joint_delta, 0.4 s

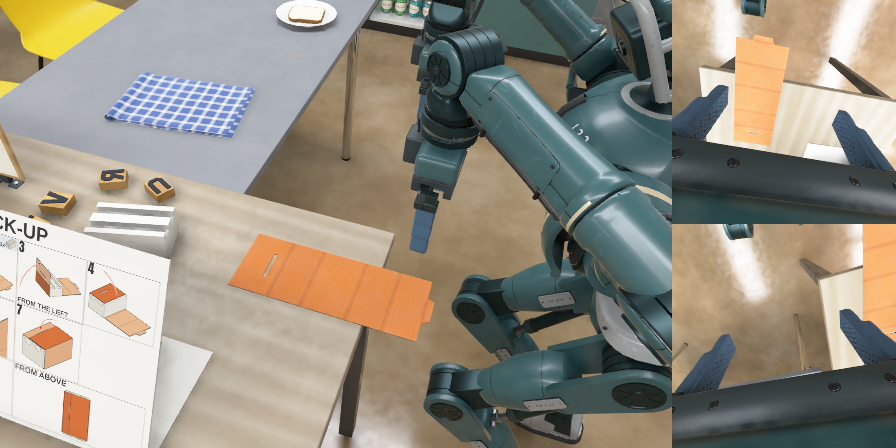R joints 121 14 -86 96 -58 98 -95, 353 9 1038, 0 0 -100, 0 100 0, 110. L joints 4 124 31 117 -43 100 -140, 286 303 1076, 0 0 -100, 0 100 0, 110. Torso joints 259. Base. Camera 236 831 1562, 23 -67 -71, -93 -36 4

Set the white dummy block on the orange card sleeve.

R501500501502500500502500 L503498500502500502501500 B538476524
